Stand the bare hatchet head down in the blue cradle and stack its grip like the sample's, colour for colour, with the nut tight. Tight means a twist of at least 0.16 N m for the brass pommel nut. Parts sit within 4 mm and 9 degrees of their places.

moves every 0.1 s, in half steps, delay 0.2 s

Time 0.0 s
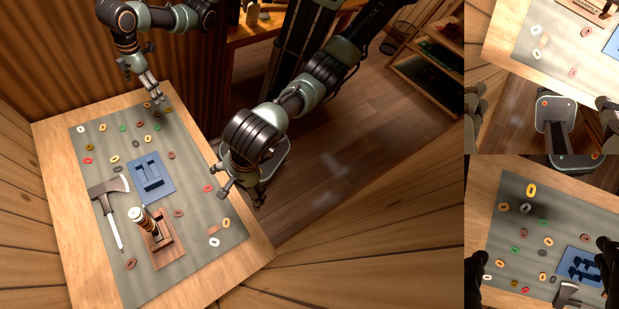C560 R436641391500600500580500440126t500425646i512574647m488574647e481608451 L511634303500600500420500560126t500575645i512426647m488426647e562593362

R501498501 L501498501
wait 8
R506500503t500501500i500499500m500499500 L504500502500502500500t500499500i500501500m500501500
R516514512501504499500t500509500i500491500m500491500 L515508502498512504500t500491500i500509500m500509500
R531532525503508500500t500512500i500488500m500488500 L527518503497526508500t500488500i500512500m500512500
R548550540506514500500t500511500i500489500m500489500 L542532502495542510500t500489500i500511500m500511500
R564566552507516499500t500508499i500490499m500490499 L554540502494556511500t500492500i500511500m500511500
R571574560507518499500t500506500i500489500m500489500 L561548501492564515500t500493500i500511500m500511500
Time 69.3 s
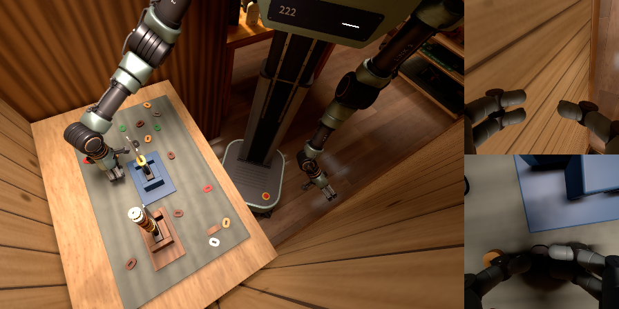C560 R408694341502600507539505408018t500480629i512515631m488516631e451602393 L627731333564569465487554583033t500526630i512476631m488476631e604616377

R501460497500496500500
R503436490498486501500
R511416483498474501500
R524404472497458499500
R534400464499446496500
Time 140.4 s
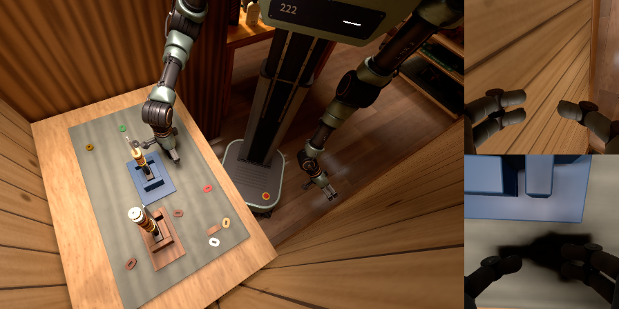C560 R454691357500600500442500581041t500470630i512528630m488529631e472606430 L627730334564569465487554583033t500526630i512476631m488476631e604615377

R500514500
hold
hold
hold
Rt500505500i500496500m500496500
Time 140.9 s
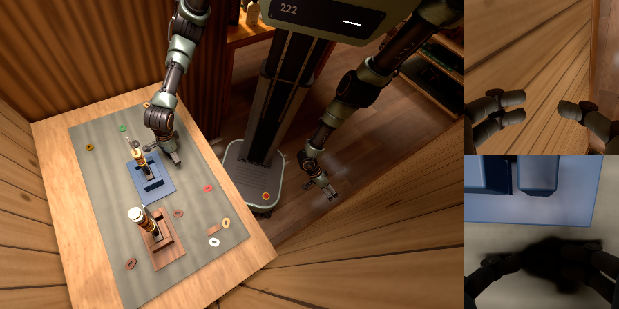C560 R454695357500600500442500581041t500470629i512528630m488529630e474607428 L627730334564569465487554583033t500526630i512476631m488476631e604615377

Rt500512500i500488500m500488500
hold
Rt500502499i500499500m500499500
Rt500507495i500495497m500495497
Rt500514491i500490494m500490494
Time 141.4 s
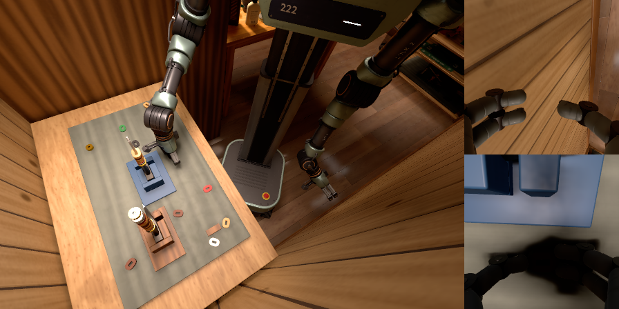C560 R454695357500600500442500581027t500478630i512521631m488522631e474607428 L627730334564569465487554583033t500526630i512476631m488476631e604615377

R501500502t500515491i500488494m500488494
R501496502t500517491i500485493m500485493
R501490502
R496472501500502500500m500484493
R492450501498504501500
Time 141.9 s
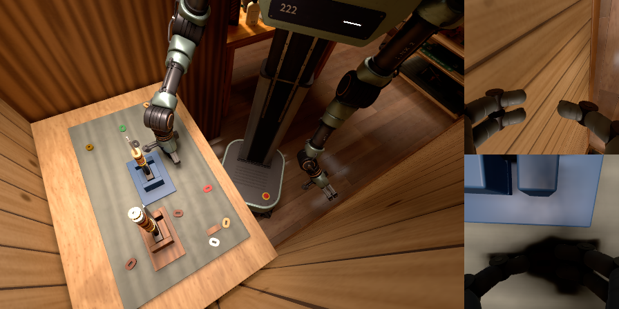C560 R454695357500600500442500581026t500479628i512521630m488523630e474607428 L627730334564569465487554583033t500526630i512476631m488476631e604615377

R485426501495508498500
R480408503492512495500
R480396497493514492500
R484388487497514491500
R486382473502510495500
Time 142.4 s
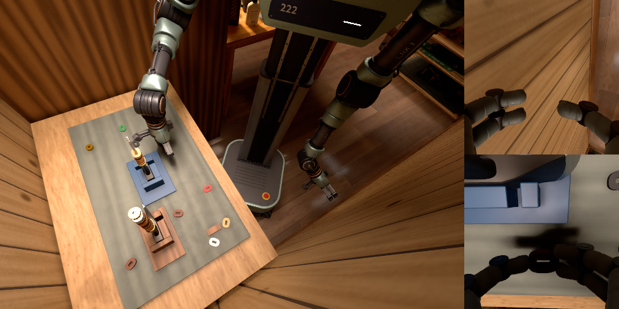C560 R451678357502600496448504585026t500479629i512521630m488523630e463600434 L627730334564569465487554583033t500526630i512476631m488476631e604615377

R486376462504506500500
R487376454506504504500
R487378454504504505500i500491495m500483491
R489380453504504505500t500519490i500491497m500481491
R495392457
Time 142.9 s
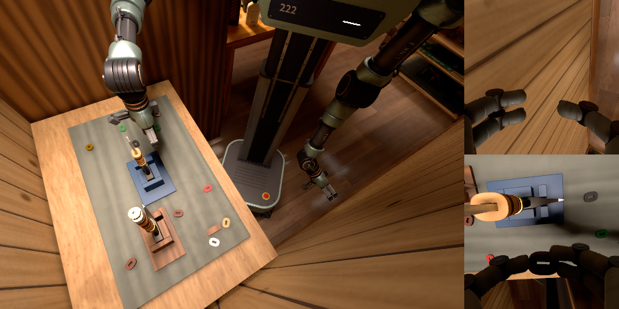C560 R447648348502600497454503589024t500479629i512516628m488523631e438581430 L627730334564568465487554583033t500526630i512476631m488476631e604615377

R498410460501496502500
R496428467501492502500
R493460475503492501500t500517490i500491496m500480490
R491486480503494501500
R496500489t500513493i500494498m500483492
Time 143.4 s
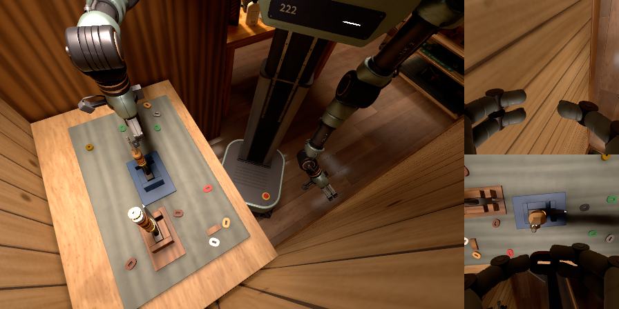C560 R444624338500600499452501588023t500480630i512517629m488524631e431578417 L627730334564569465487554583033t500526630i512476631m488476631e604615377

R499500496500498500500t500511494i500496499m500485493
Ri500497499
hold
hold
hold
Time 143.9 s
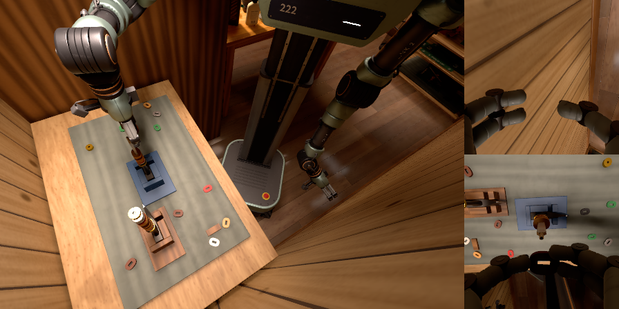C560 R443624336500600500450500586023t500480630i512516629m488524631e434583412 L627730334564569465487554583033t500526630i512476631m488476631e604615377

R496502495498494505500
R488508492495488508500
R488510490495488508500
R488510492498492507500t500510495i500499500
R493508494500496504500
R499506498
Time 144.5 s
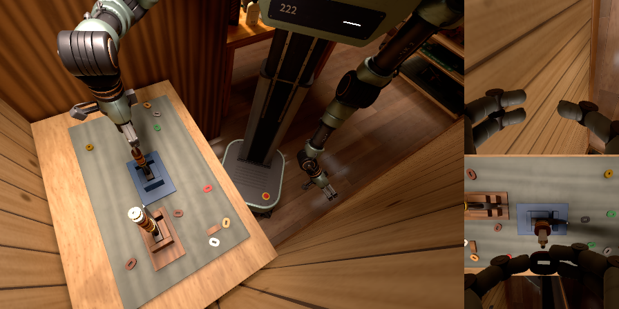C560 R441625334496600497445500583023t500480630i512516629m488524631e435585412 L627730334564569465487554583033t500526630i512476631m488476631e604615377

R501506502498500501500m500486492
R501510502t500511494i500498500m500485492
R501514502t500513493i500497499m500483491
R503522501t500515491i500495499m500482490
R503532501t500516491i500494499m500480490
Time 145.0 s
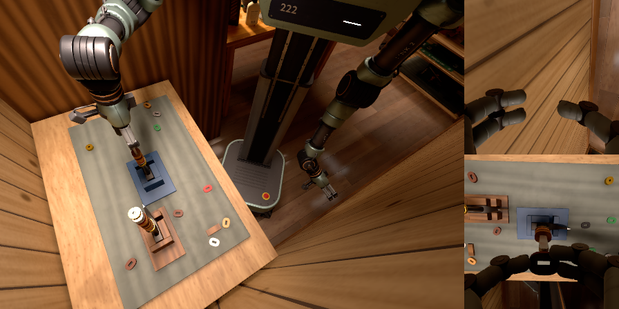C560 R439627333494600496443500582023t500479630i512516629m488524631e437587412 L627730334564569465487554583033t500526630i512476631m488476631e604615377

R503536501t500517491m500479489
R503554503i500491496m500481493
R501574504
R500578500i500494498m500478491
R501562502i500496499m500478491
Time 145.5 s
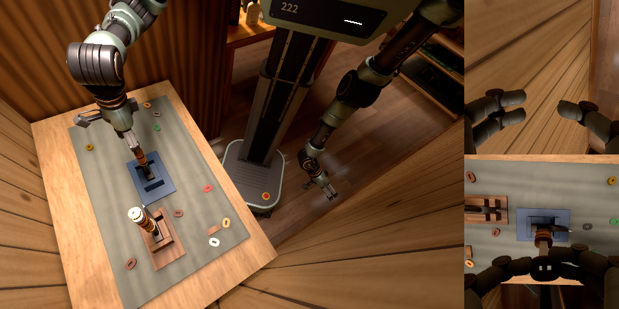C560 R440632333493600496443499582019t500483626i512512626m488526631e441591412 L627730334564569465487555583033t500526630i512476631m488476631e604615376

R504542505i500498500m500479491
R504526505t500513494m500480492
R501516504t500512494i500499500
R501510504t500511494m500481493
Rt500510495i500501500m500482493
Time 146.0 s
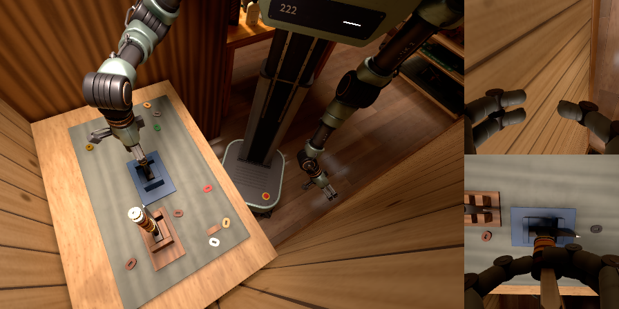C560 R439646333494600497443499582017t500483627i512509626m488526631e449598413 L627730334564569465487554583033t500526630i512476631m488476631e604615377

Rt500509495m500483493
R503500503m500483494
Ri500500501
Rt500507497m500487496 L500498500500498500500
Rt500502499i500501500m500495499 L498496494498488505500
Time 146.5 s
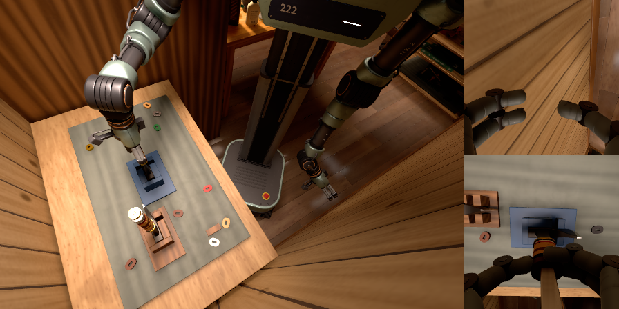C560 R439647333494600497443499582018t500483627i512510626m488526632e449598413 L627730334564569465487554583033t500526630i512476631m488476631e604615377

R503498503t500499500m500501500 L495490487494476513500
R503496503t500498500i500503500m500502500 L488482479491460522500
R504488505500498500500t500497500i500504500m500503500 L478474474490448531500
R514466510503490501500t500496500i500505500m500503500 L463464469488438536500
R530448519506480504500t500492502i500514502m500504499 L455456472487432539500
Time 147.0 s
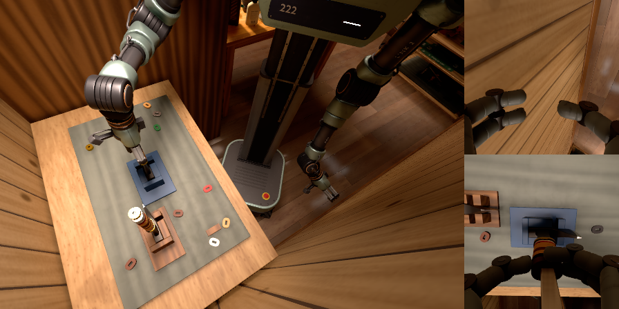C560 R439647333494600497443499582021t500481627i512510626m488528632e449598413 L626728331563573473469555578033t500526630i512476631m488476631e605615380

R558468541510464505500i500515503m500500499 L448452474487428539500
R578502561514450503500i500512503m500497499 L443448478489426540500
R585532575516448496500i500504502m500495499 L437444479492426541500
R578544578513452489500 L436442483496428540500
R573554582513456483500 L433438480496426540500
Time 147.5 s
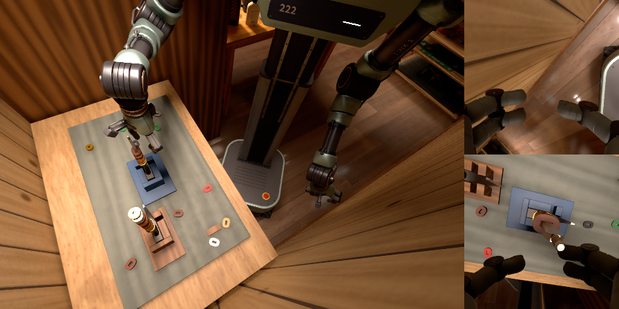C560 R449642340492600502425493566038t500473629i512526629m488531631e453600417 L613717324543590497416542535033t500526630i512476631m488476631e607614385

R568560581510460481500 L433438480495426538500
R568562579508462486500m500499500 L435438479496426540500
R566562580506462493500 L436436477498426541500
R558552570501466497500 L442436477499430543500
R550548567497470499500 L440434475500430545500
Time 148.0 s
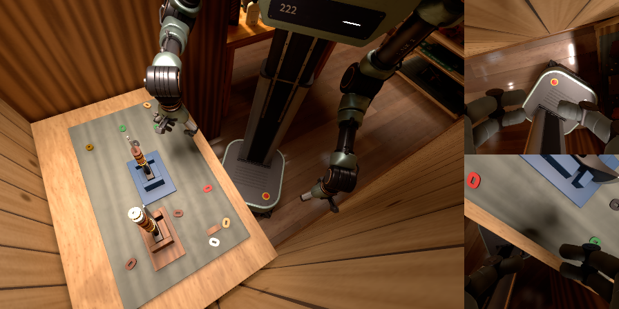C560 R468656361502599511405498531037t500472629i512527630m488527631e469603434 L594701319506599509405508471033t500526630i512476631m488476631e611614385

R536538551493478498500 L446442481501436542500
R525530540492484496500 L449450483502442540500
R512514521492492496500 L461462487502456533500
R503506509 L471470490501466527500
L485482493502480516500
